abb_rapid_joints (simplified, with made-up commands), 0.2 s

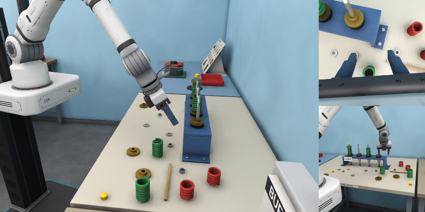R joints 9 43 98 56 24 90, 711 -25 166, 43 27 -86, 53 -85 0, 64. Torso joints 591. Base. Camera 928 -724 507, -32 87 -38, 94 35 1
MoveAbsJ [8.8,43.5,98.3,55.9,24.0,89.9], v10, fine, tool0;
g_MoveTo 64.1;
Set_torso [590.5];
Set_base [0.0,0.0,0.0];

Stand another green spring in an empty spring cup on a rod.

MoveAbsJ [14.0,44.9,97.4,56.7,24.6,87.3], v300, fine, tool0;
Set_base [0.1,0.0,0.0];
